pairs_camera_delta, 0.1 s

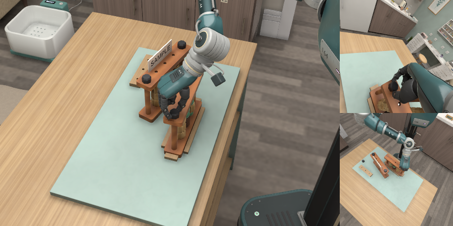R 10 -4 1214, 0 69 72, -96 21 -20, 9, tips 6 29 125, 23 61 126, 7 45 69, -10 42 61, -22 41 56. Base. Camera 1064, 0 -69 -72

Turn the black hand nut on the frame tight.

position x=+0 y=+0 z=+0 rotation rx=+0.1 ry=+0.0 rz=+0.0 grip=-9 thumb thumb_x=+11 thumb_y=+8 thumb_z=-2 index index_x=-6 index_y=-8 index_z=-3 middle middle_x=+0 middle_y=+0 middle_z=-1 little little_x=+1 little_y=+0 little_z=-1 | base forward=+0 left=+0 turn_left=+0.0
